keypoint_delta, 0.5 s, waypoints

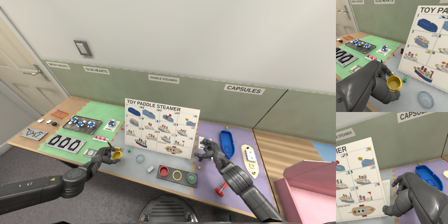R 167 567 282, -64 65 41, 54 0 84, 40, tips 15 9 125, 15 84 125, 6 43 75, -10 40 66, -21 39 60. L -279 607 262, 51 79 34, 54 1 -84, 28, tips 15 -16 124, 15 -74 125, 7 -44 67, -10 -40 59, -21 -40 54. Base. Head -1 46. Camera 676, 0 72 70, 100 0 0

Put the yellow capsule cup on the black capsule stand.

R500500500498500497502500504t500500500i500499500m500500500l500500500 L572487513502500455542500440t501488498i501512498m500499496r499498497l500499497 B500500500
